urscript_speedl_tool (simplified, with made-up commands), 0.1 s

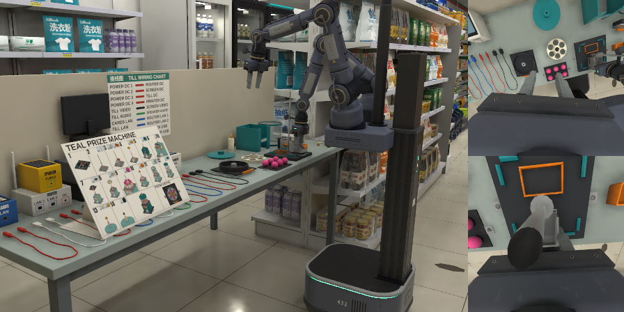R 337 462 2270, -6 100 4, 56 0 83, 44. L 90 136 2078, -12 98 17, 81 0 58, 41. Base. Camera 518, 0 22 98, 100 -1 0

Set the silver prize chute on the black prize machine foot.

right: speedl(in_tool([-0.010, 0.006, 0.030, 0.00, 0.00, 0.00]), a=5)
right: rq_move(177)
left: speedl(in_tool([0.000, 0.000, 0.000, 0.00, 0.00, 0.00]), a=5)
left: rq_move(161)
set_base([0.000, 0.000, 0.00])
